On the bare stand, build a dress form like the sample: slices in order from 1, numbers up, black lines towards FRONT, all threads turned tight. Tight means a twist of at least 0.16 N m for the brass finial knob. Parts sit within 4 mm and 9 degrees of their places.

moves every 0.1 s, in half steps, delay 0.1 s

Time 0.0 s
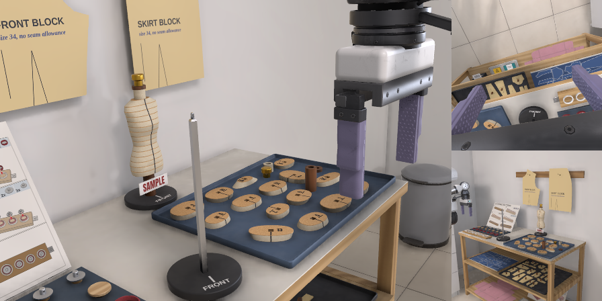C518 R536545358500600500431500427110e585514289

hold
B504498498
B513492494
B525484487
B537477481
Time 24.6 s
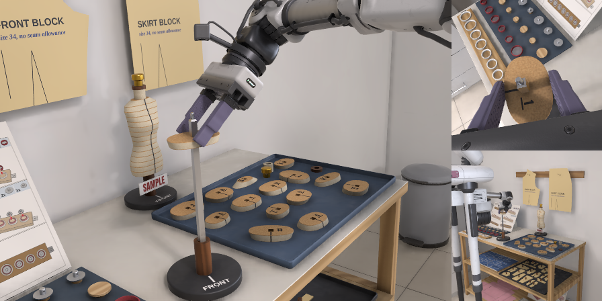C518 R482555424438571467453501588056e563503366

R498598500
R498598500500498500504
R498596500
R498594500
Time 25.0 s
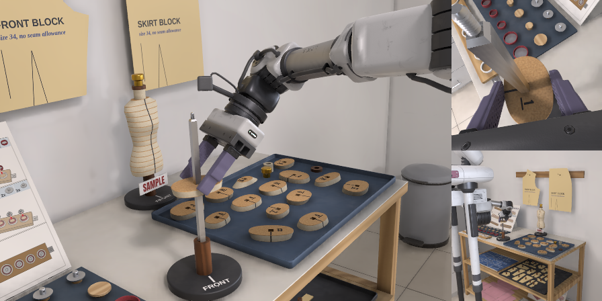C518 R483575424438571466453501588057e560514367

R498580500
R498562498500500500517
R498542498
R500528500
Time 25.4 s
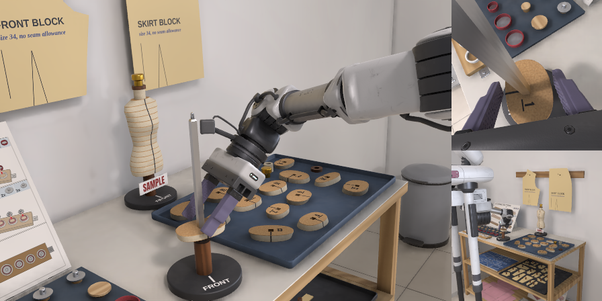C518 R482591424438571466453500588075e559522367

R500514500
hold
hold
hold
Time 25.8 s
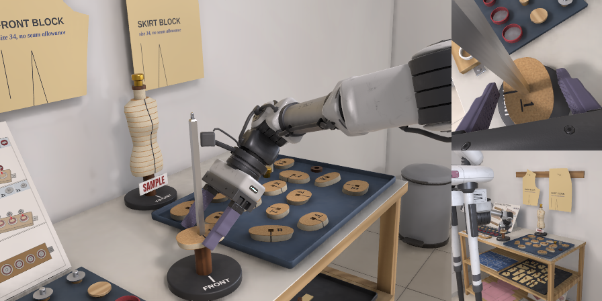C518 R482593424438571466453500588075e558523368

R508490504
R518478512
R534462526500504500500
R544452540500512500500
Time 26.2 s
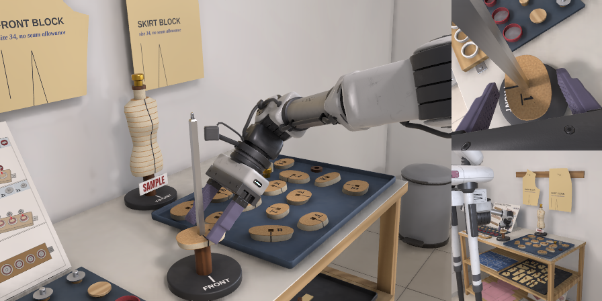C518 R486589426438571467454500589075e559520367

R535456558498524500500
R519472570500534500503
R501490576500538500500
R491502574500538500509e492496516
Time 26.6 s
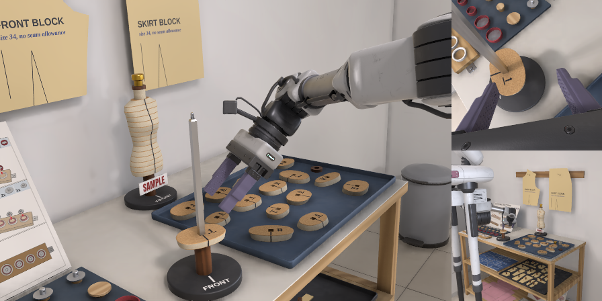C518 R491582440432571481474500597075e558516369

R487510574500540500500e490498522
R483512574500540500507
R479514572502540500500
R477518568502540500507
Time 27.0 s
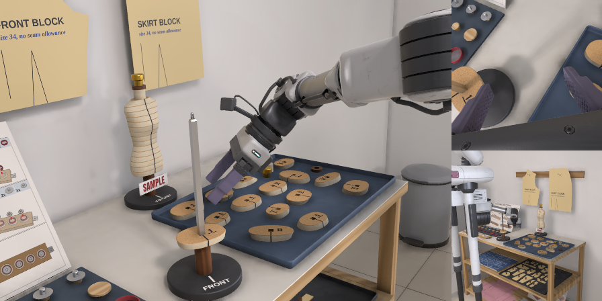C518 R487585455429571501502501600091e556517373

R477522568502540500500
R477522568500540500503
R475524568500538500500e488510528
R475524566502538500500e488508530
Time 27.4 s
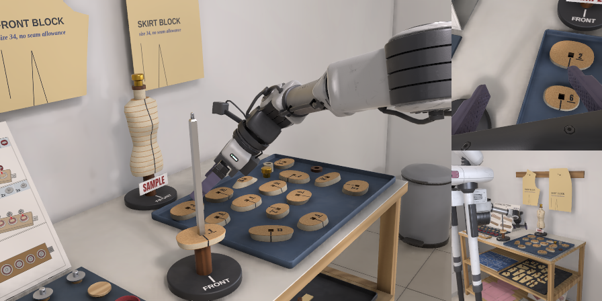C518 R482590470433571521530501595101e554520378

R475526566502540500500e488508532
R475528564502540500500
R475532566502536500500
R477534566502530500500
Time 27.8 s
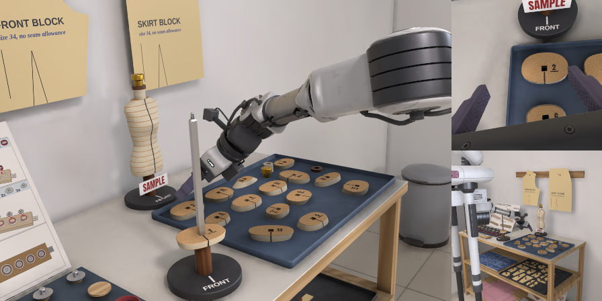C518 R477596483441571539555500584101e551523386

R483530552500518500500
R490524532500508500500
R496514514
hold
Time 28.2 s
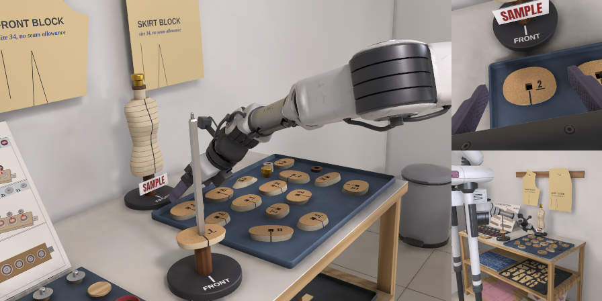C518 R474601491445571544562500578101e549526393

hold
hold
R496508500
R492518502500502500500e498506510
R490532504500504500500e498510514
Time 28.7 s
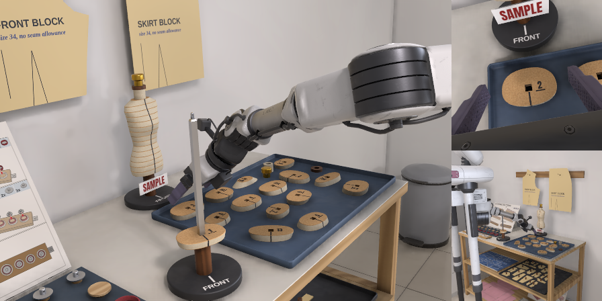C518 R474602491445571544563500578101e549527393

R488540506500506500500
R490538504
R496526502500502500477
R500516500
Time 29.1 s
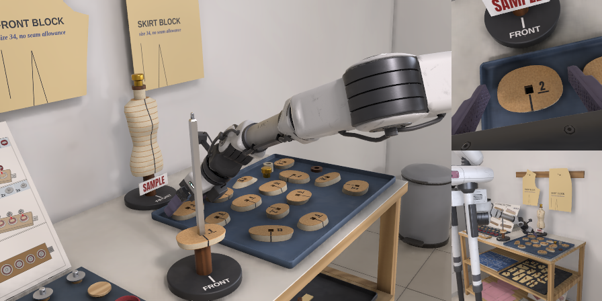C518 R472610492446571546565500576101e548531396

R500510500
hold
R500502500
hold
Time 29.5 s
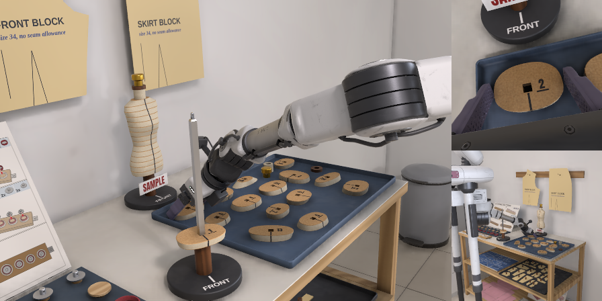C518 R472611492446571546565500576084e548532396

hold
hold
hold
hold
R500488500500500500497
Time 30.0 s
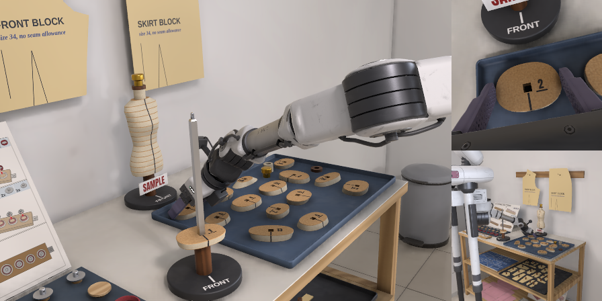C518 R472611492446571546565500576080e548532396

R500472500
R500444498
R502420494500504500500
R504402488500512500500e506420478
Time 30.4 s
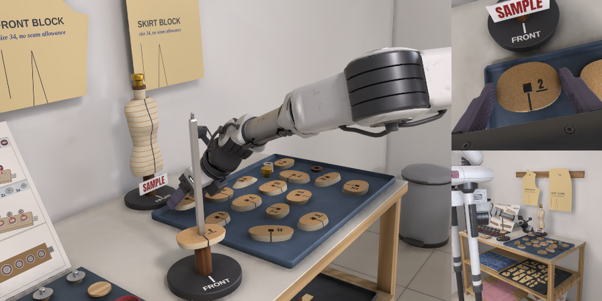C518 R472601491447571546566500576080e549525394

R504396480500518500500
R506394472500520500500
R508396466500522500500
R508398458500522500500
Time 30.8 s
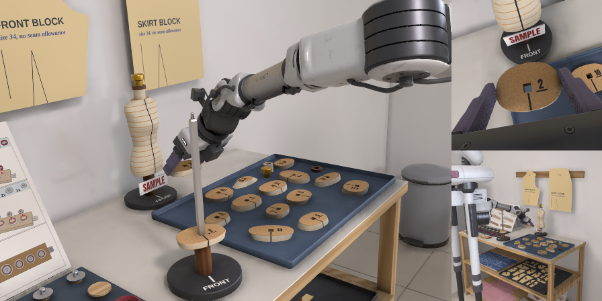C518 R473579486453571553575500566080e552510386

R508400454500522500500
R509402448500522498500
R511406444500522498500
R513410436500520500500
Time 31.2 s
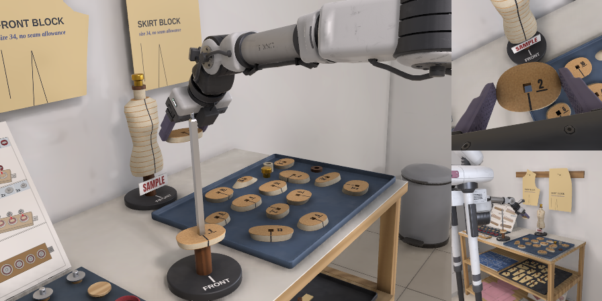C518 R475558475462571559584500554080e557508374

R513414430502516500500
R513420424502510500500
R513428418
R515438410
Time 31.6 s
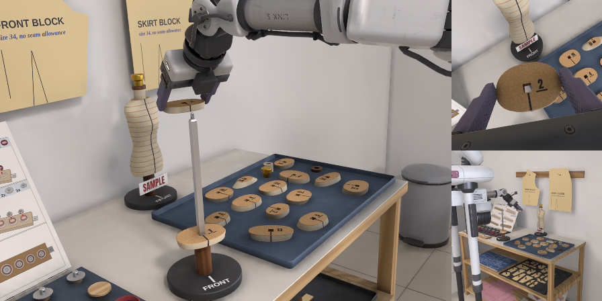C518 R478541460466570562588500548080e564505363

R517448404
R517464398
R517480394
R515502400
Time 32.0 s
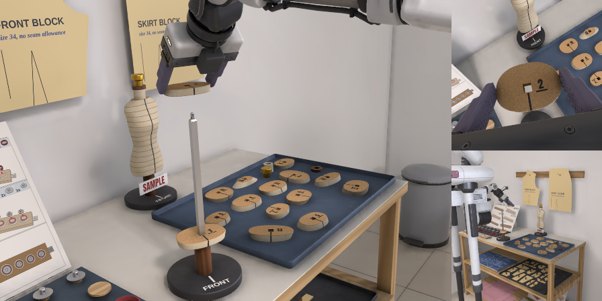C518 R482533439466570562588500548080e574505351

R513514412
R509518438
R506516462
R502508484
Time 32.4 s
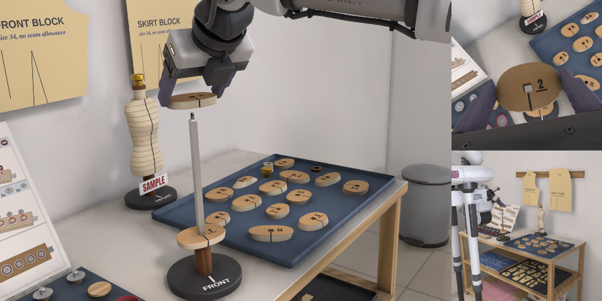C518 R484536425466570563588500548080e580509343

R500504494
hold
hold
R498508504
R496516506500502500500
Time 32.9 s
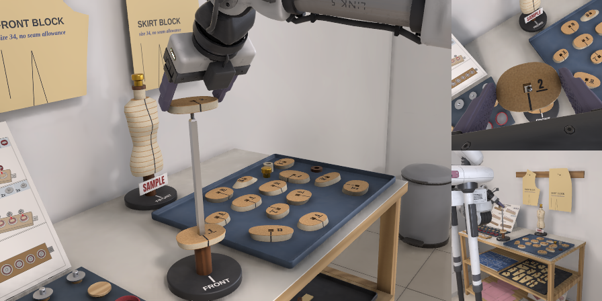C518 R484536425466570562588500548080e580510343

R496522506
R498526502
R500532500
R500540498
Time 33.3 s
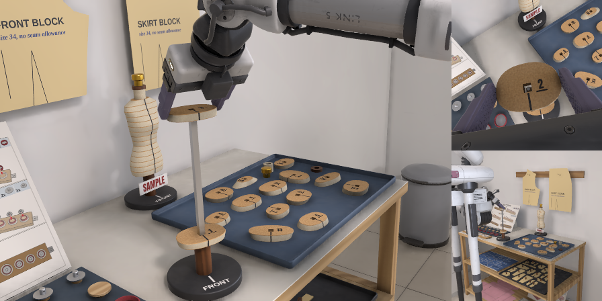C518 R483541426467570563588500547080e580513343

R500558498
R498576498
R498588498
R498590500
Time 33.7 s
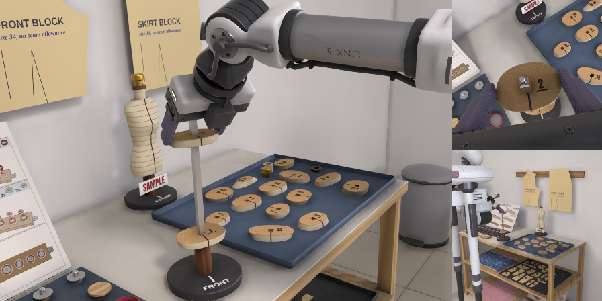C518 R484554426467570563588500547080e580520342

R498592498
R498594498e500536500
R498592498e502538500
R496588498
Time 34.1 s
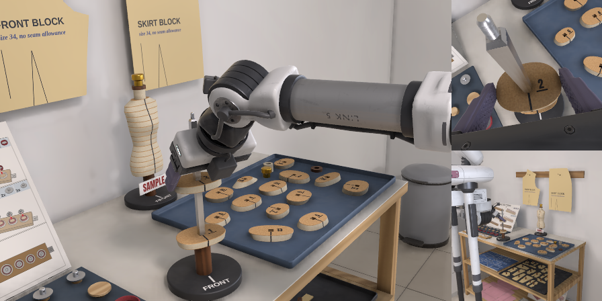C518 R484574426467570563588500547080e580529342

R496576498
R496558498500498500521
R496546496498498500500
R496530498
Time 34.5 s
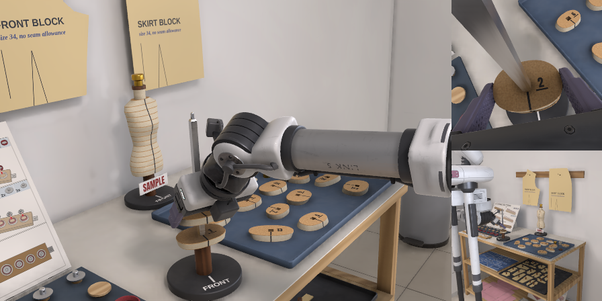C518 R484588426467570563588499547081e580536343

hold
hold
hold
R500500500
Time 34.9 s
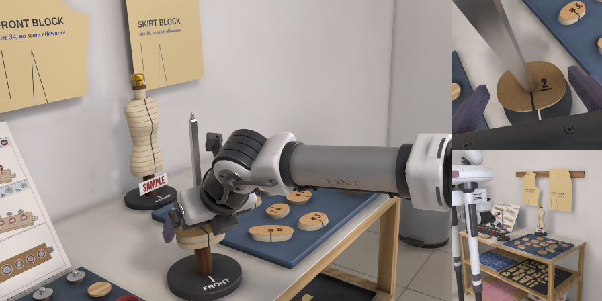C518 R483590425466570563588500547101e580537343

hold
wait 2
Re502514500
Re508544502
R502500500e512568506
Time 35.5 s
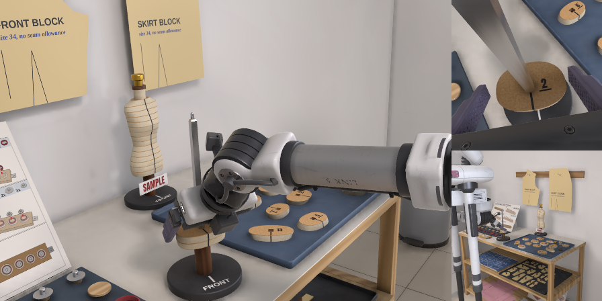C518 R483590426466570563588500547101e580541343

Re512574512
R500502500e510576518
R500502500e508574524
Re506572530
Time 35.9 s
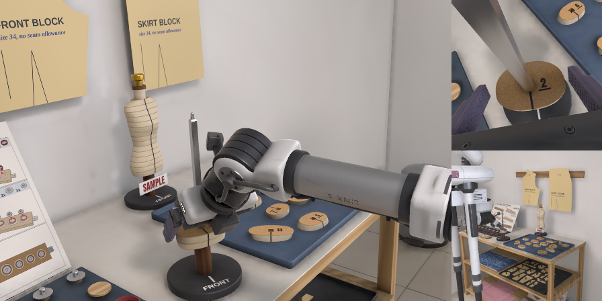C518 R484590426466570563588500547101e582556347

Re506570534
Re506568538
R504496494e506548528
R508486486
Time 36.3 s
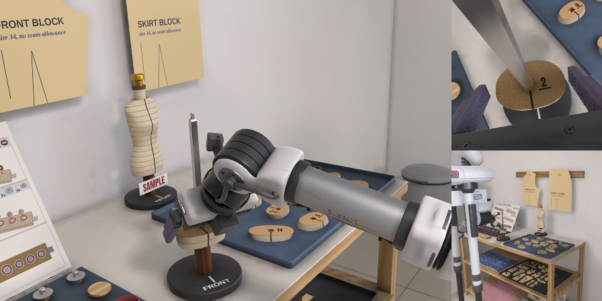C518 R484590426466570563588500547101e584569354

R522470476
R542456468
R568454477
R592462499500502500500
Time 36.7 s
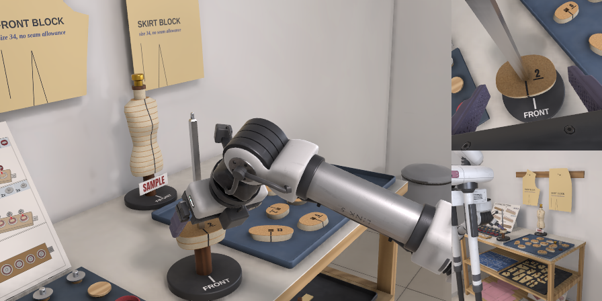C518 R490583420466570562588500548101e590569348

R604476525e554530483
R604488545500502498497e546560514
R597496559e536580542
R591500569e528566542
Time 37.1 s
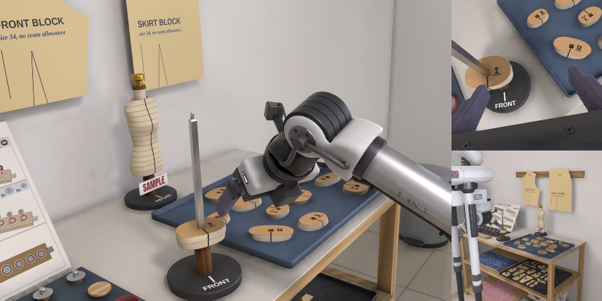C518 R511578426466570563588500547101e600580350

R585502579498500500491e516542532
R577504587498500500487
R569508595
R561510599500500498495
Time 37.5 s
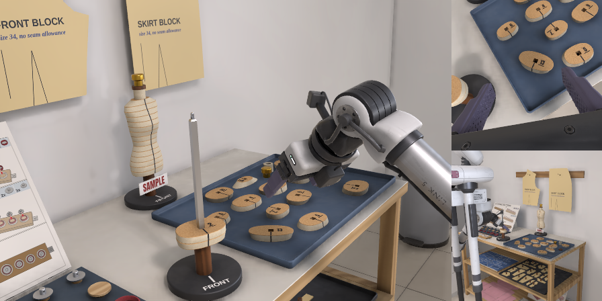C518 R527578443466570562588501548086e602588356

R551510603500496498500
R543512604500492500495
R537514606500490500500e457518562
R529516608500488500500e453518572
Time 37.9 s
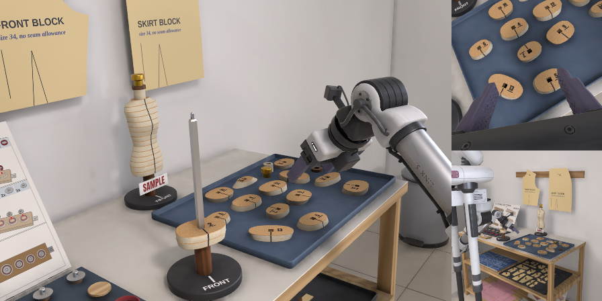C518 R538580465464571561586500551076e594591366

R521518610500486500500
R515518610500486500500
R511518612500486500500
R505520612500486500500
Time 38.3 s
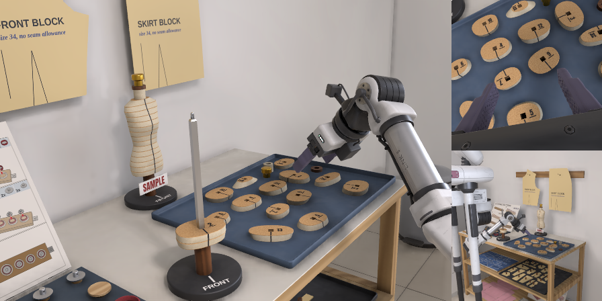C518 R542584488459571557581500559076e582592384

R499524610500486502500
R495526610502486502500
R493528610502486502500
R491532608500486500500
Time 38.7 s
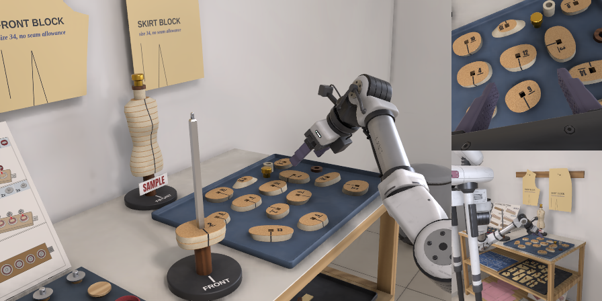C518 R542589511453571552574500567076e574590404

R491538602500488500500e471474580
R493542590502492500500e457452562
R497538568502494502500e456446540
R500530542e466454524
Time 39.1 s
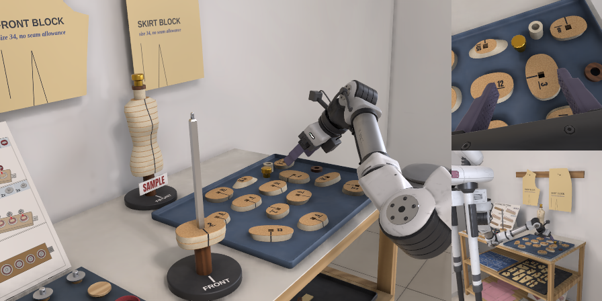C518 R541597531449571549569500572076e566582418

R502518520e482472510
hold
R498502500
hold
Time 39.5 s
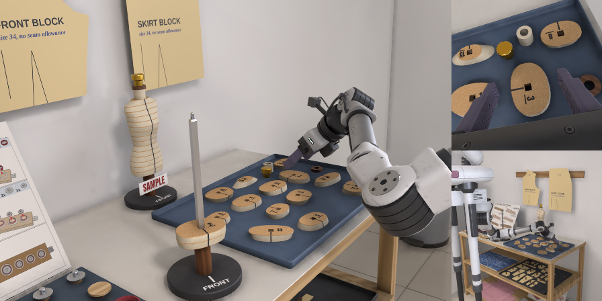C518 R541601535448570549568500573076e564578419

hold
hold
R498506502
R494516506
R492530508
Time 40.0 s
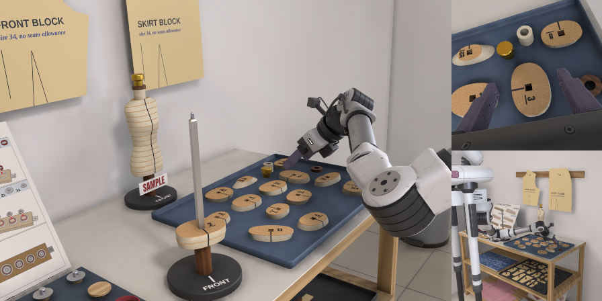C518 R541602535448570549569500573076e564579419

R492538510
R496534506
R498524504500502500476
R500514500
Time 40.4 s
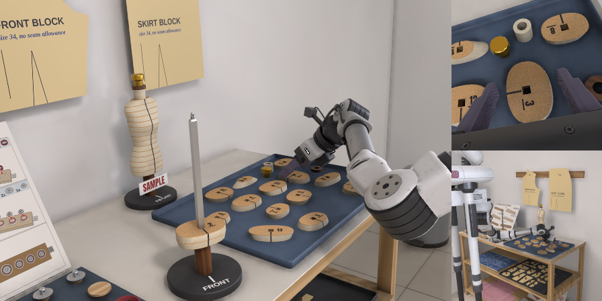C518 R539608537448571549569500573076e566581419

R500510500
hold
hold
hold
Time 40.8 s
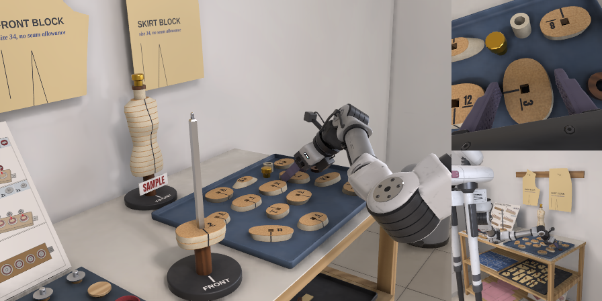C518 R539610537449571549569500572059e566581419

hold
hold
hold
R500488500500500500496
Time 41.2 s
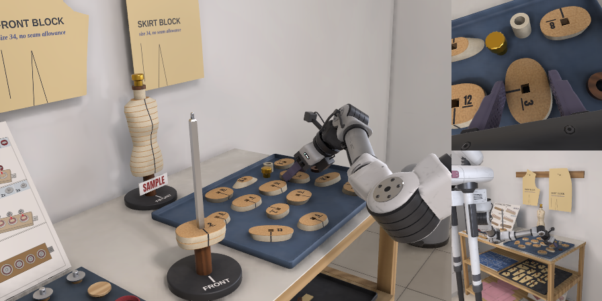C518 R539610537449571549569500572055e566581419

R500470498
R496444490500498500500
R488424478500496500500
R480410462500490500500
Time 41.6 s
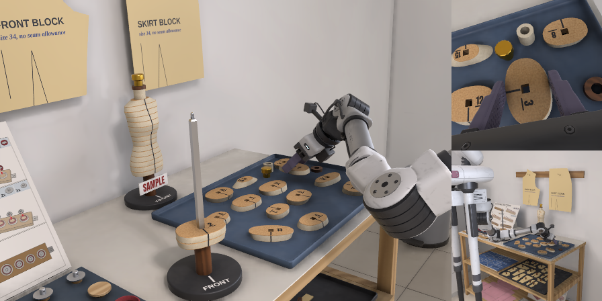C518 R538600535448571548568500573055e564578419

R473406448500484500500
R469408440500476500500e464444482
R469410436500470500500e450412477
R465410432498468500500e446390471
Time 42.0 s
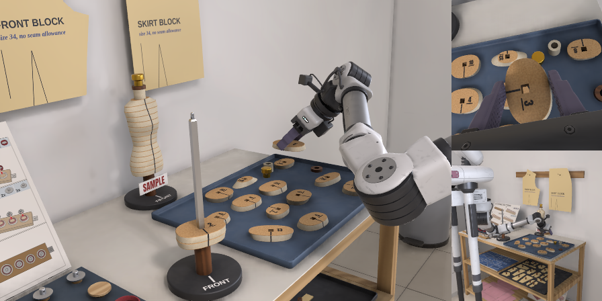C518 R532581523441570540556500583055e557566414

R463412430498468498500e452380468
R461416426500468498500e460370460
R461420424500468500500e472380456
R461422420498468500500e484392456
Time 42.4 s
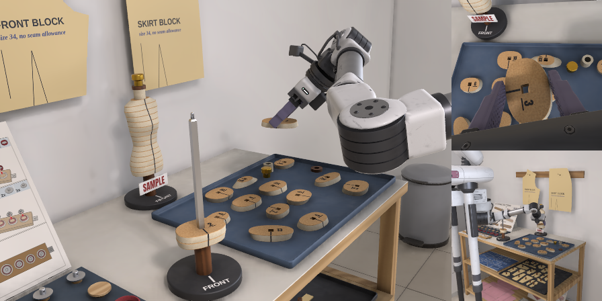C518 R524563507434571526536500593055e548541406

R459426418498468500500e494402460
R457430416500466500500
R457434416500466500500
R455438414500468500500e513406450
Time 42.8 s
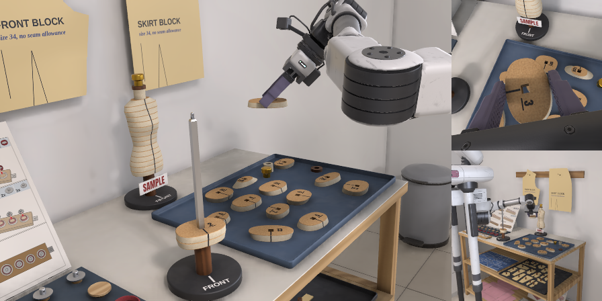C518 R516548490430571509512500599055e548526397

R453440410500468500500e521382442
R453444406500468500500e529392442
R453452406500468500500e528426452
R449460403498468500500e526450454
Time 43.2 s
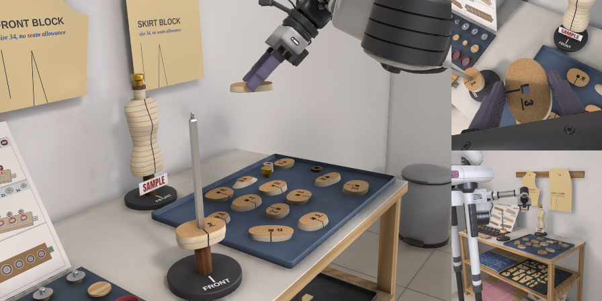C518 R506537470430571492489500599055e553505385

R449466401500468500500
R449474399500468500500
R449482397500468500500
R447494397498470500500
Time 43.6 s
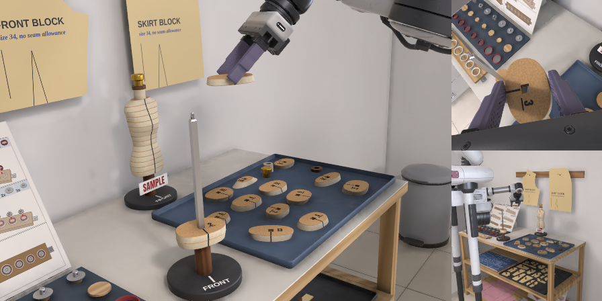C518 R495531449434571476466500594055e558501377

R447504399500474500500
R451516407500482500500
R459522420500488500500
R471520442
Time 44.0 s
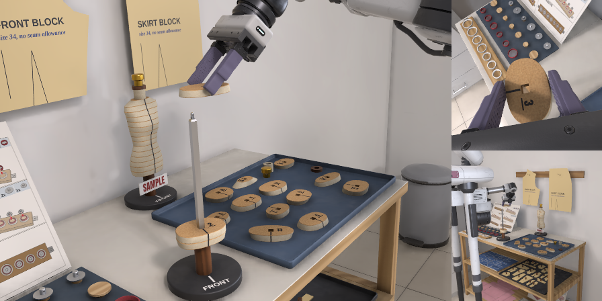C518 R485534429438571467453500588055e561503369

R482514464
R492508484
hold
hold
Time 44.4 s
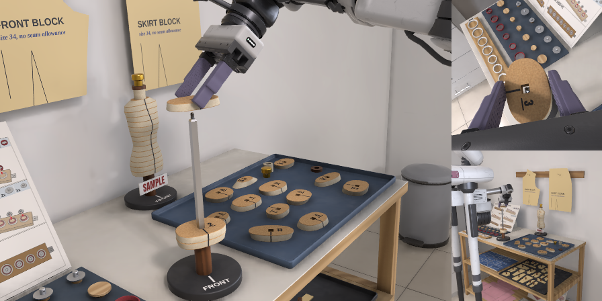C518 R483536424438571466453500588055e562505366

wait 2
R496510498
R494518494
R494526494
R498530498
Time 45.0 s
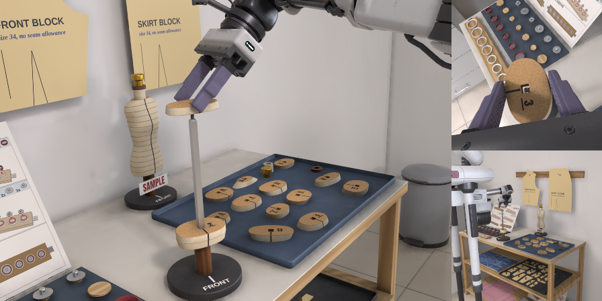C518 R482538424438571467453500588055e562506365

R500538500
R500548500
R498576500
R498592500
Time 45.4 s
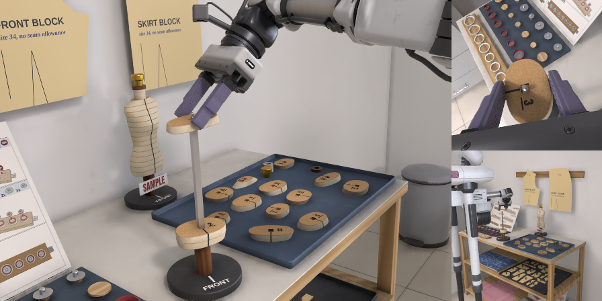C518 R482547424438571467453500588056e562511364

R498602498
R498602500
R498602498
R498598498
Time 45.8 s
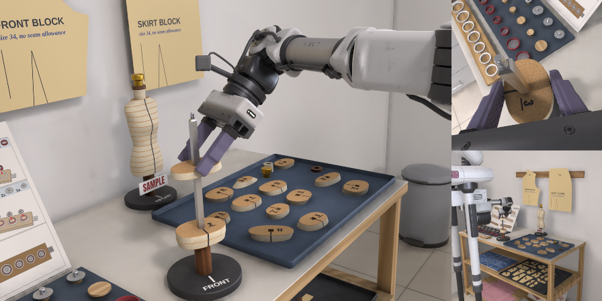C518 R482568424438571467453500588058e561522364

R498586498
R498568498500500500517
R498548498
R498532500
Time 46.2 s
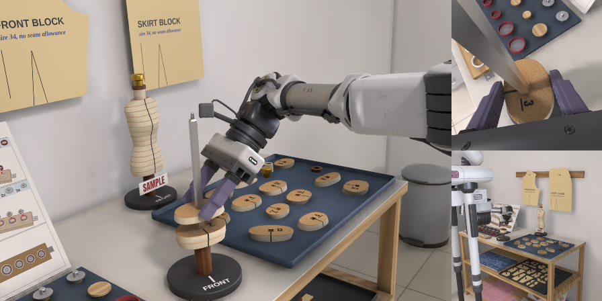C518 R482584424438571467453500588058e560529365

R498516500
hold
hold
hold
